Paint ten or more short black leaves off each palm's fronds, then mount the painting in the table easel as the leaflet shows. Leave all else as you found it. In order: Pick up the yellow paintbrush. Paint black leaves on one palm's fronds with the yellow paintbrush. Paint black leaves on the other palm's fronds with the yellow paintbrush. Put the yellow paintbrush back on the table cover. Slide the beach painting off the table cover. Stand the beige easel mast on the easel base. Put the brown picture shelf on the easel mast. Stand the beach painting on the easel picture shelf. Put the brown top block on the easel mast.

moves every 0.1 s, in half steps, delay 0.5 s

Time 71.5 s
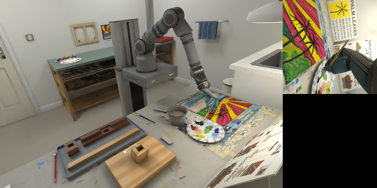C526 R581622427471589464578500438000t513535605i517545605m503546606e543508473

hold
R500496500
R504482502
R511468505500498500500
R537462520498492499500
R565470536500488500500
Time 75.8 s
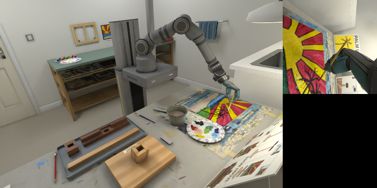C526 R621622446480588458591500458000t513535605i517545605m503546606e557518484

R466486483500506500500
R435486474500512500500
R409484464500516500500
R387482458500518500500
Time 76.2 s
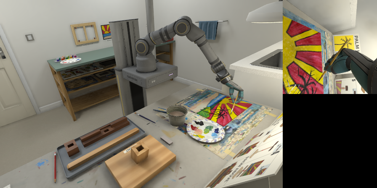C526 R624622443480588457591500459000t513535605i517545605m503546606e558519483

R382482455500520500500
R382486455500520500500
R385494457500520500500e456468476
R402506463500516500500
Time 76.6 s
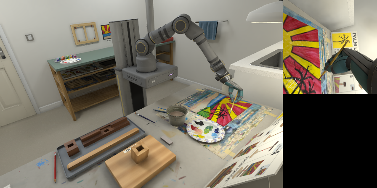C526 R617619439479588458589500455000t513535605i517545605m503546606e554514482

R425516472502512501500
R450524480502508501500
R466528488499506502500
R481524493
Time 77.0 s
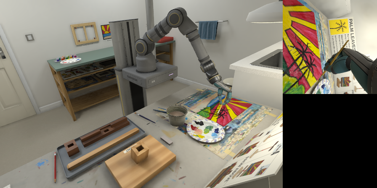C526 R596616432474588461583500445000t513535605i517545605m503546606e546506479

R494518499500502500500
hold
hold
hold
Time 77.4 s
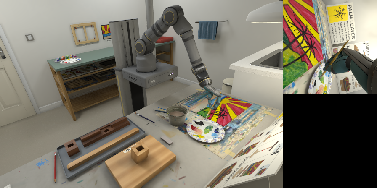C526 R583619427471589464579500439000t513535605i517545605m503546606e543506474

hold
hold
hold
hold
